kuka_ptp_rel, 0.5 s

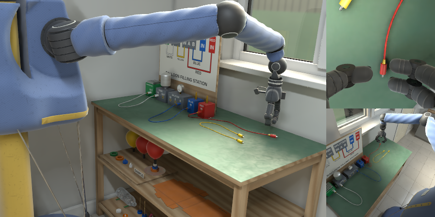R joints 107 43 -122 74 -74 17 87, 893 -485 64, -1 0 -100, 84 54 -1, 22, tips 0 -23 159, 15 22 160, -15 22 160. Torso joints 578. Base. Camera -303 -1513 571, 50 82 -29, 86 -51 4

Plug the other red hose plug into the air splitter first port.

PTP_REL {A1 -3.65, A2 -0.76, A3 0.20, A4 -2.26, A5 2.86, A6 -0.90, A7 1.17}
GRIP(20.3)
SET_thumb({thumb_x 0.0, thumb_y 2.7, thumb_z -0.4})
SET_index({index_x 0.0, index_y -1.9, index_z 0.1})
SET_middle({middle_x 0.0, middle_y -1.9, middle_z 0.0})
